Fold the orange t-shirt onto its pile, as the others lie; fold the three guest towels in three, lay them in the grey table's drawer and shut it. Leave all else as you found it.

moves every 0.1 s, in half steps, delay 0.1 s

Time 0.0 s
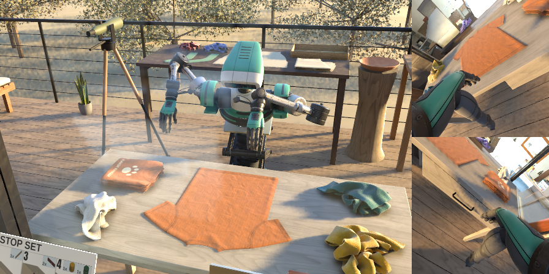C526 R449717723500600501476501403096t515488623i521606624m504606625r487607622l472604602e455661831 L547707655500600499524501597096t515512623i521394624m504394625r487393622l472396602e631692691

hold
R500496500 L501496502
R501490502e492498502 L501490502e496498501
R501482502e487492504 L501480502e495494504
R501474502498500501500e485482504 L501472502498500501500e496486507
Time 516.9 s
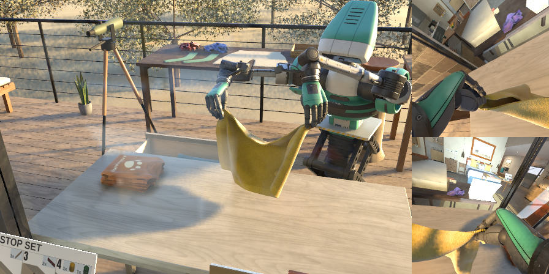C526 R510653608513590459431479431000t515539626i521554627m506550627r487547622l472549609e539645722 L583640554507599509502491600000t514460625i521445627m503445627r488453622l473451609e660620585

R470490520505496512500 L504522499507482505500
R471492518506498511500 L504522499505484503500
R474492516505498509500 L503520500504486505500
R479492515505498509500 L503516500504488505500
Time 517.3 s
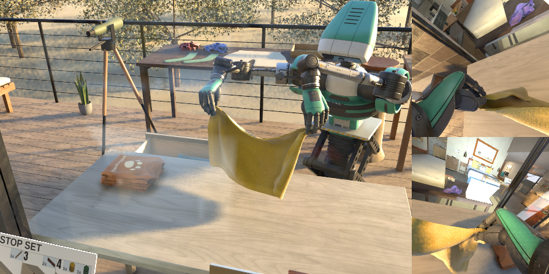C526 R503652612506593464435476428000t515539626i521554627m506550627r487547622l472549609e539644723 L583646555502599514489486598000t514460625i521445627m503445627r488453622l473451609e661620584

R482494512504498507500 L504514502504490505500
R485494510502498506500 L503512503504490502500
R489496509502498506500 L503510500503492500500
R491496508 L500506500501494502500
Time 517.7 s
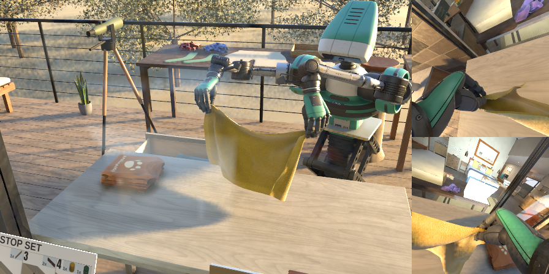C526 R498650615501594466438474426000t515539626i521554627m506550627r487547622l472549609e540644723 L584650555498599517480483597000t514460625i521445627m503445627r488453622l473451609e661623583

R494498505
L501500502
L503500500
hold
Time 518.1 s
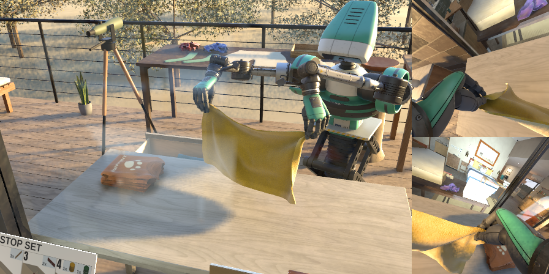C526 R497650616500594467438474426000t515539626i521554627m506550627r487547622l472549609e540644723 L584651555496598517479483596000t514460625i521445627m503445627r488453622l473451609e661623583

hold
hold
hold
hold
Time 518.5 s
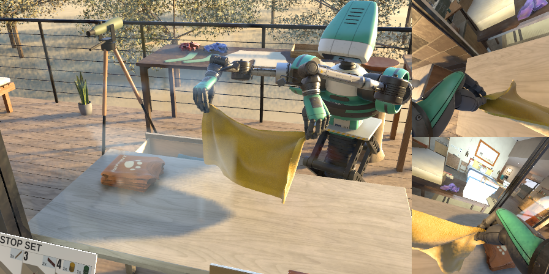C526 R497650616500594467438474426000t515539626i521554627m506550627r487547622l472549609e540644723 L584651555497598517479483596000t514460625i521445627m503445627r488453622l473451609e661623582

hold
hold
hold
hold
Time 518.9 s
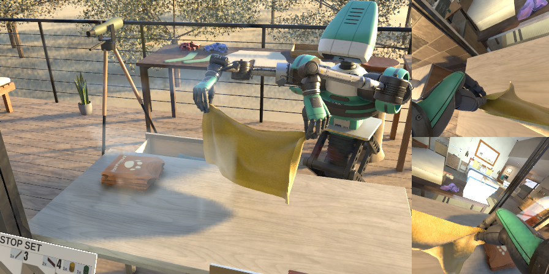C526 R497650616500594467438474426000t515539626i521554627m506550627r487547622l472549609e540644723 L584651555497598517479483596000t514460625i521445627m503445627r488453622l473451609e661623582

hold
hold
hold
hold
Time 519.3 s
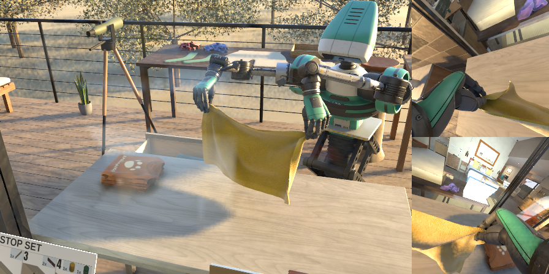C526 R497650616500594467438474426000t515539626i521554627m506550627r487547622l472549609e540644723 L584651555497598517479483596000t514460625i521445627m503445627r488453622l473451609e661623582

hold
hold
hold
hold
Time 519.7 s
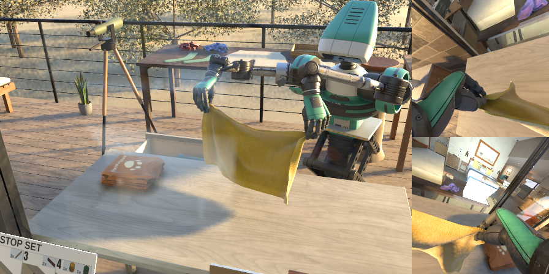C526 R497650616500594467438474426000t515539626i521554627m506550627r487547622l472549609e540644723 L584651555497598517479483596000t514460625i521445627m503445627r488453622l473451609e661623582

hold
hold
hold
hold
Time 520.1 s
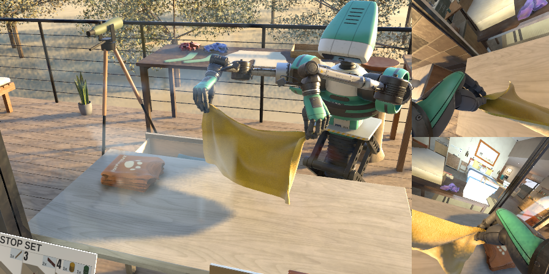C526 R497650616500594467438474426000t515539626i521554627m506550627r487547622l472549609e540644723 L584651555497598517479483596000t514460625i521445627m503445627r488453622l473451609e661623582

hold
hold
hold
hold
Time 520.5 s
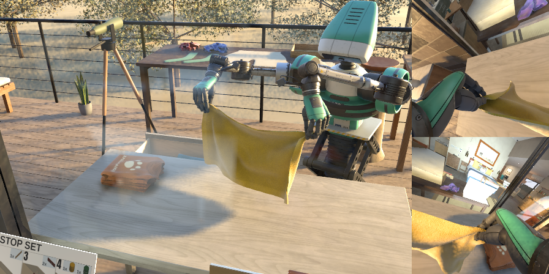C526 R497650616500594467438474426000t515539626i521554627m506550627r487547622l472549609e540644723 L584651555497598517479483596000t514460625i521445627m503445627r488453622l473451609e661623582

hold
hold
hold
hold
hold
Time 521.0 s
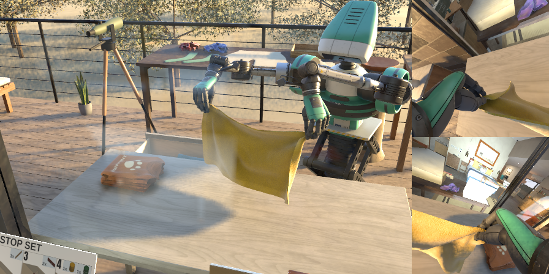C526 R497650616500594467438474426000t515539626i521554627m506550627r487547622l472549609e540644723 L584651555497598517479483596000t514460625i521445627m503445627r488453622l473451609e661623582

hold
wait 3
R501502502 L501502502
R501508502 L504508502e506494498
R503514503502500499500 L508514504500498500500e512492495
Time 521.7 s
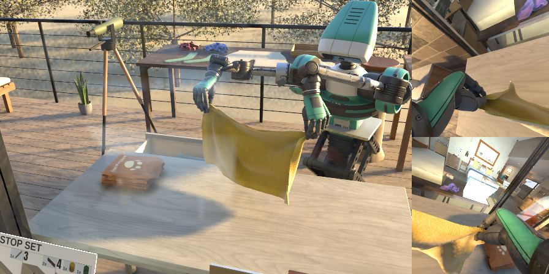C526 R497651616500594467438474426000t515539626i521554627m506550627r487547622l472549609e540644724 L584651555497598517479483596000t514460625i521445627m503445627r488453622l473451609e662623582

R503520503 L509518505e515496493
R504522505504498499500 L512522508501498502500
R506526508 L513528510500496500500
R508530509503500497500 L517530512500496500500e521504488
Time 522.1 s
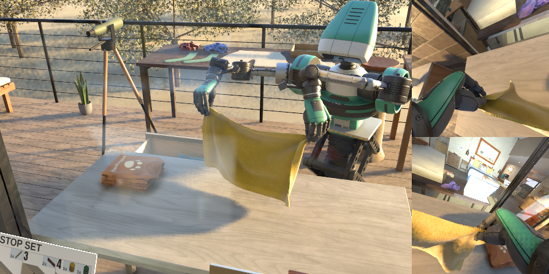C526 R498655617501595468438476425000t515539626i521554627m506550627r487547622l472549609e540645725 L585655556496598517477483596000t514460625i521445627m503445627r488453622l473451609e665623581

R509534514505500496500 L521532516500496500500e528492490
R514534517505500496500 L525530521
R518532519506500495500 L526530525502496499500
R522532523506500495500 L527530527e528500490
